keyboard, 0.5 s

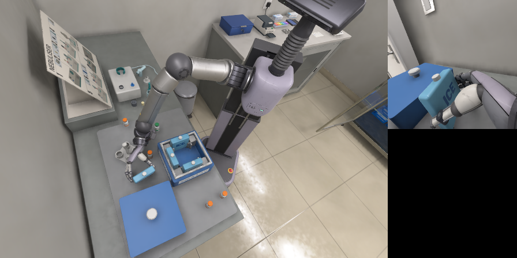R -106 728 237, 51 54 -67, -80 0 -60, 81, tips 11 -10 103, 17 90 104, 3 88 106, -11 88 102. Base. Camera 806, 12 83 54, 99 -15 0

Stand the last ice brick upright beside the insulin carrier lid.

> a1 f4 w2 k5 q2 l4 x9 ring 1 1 -1
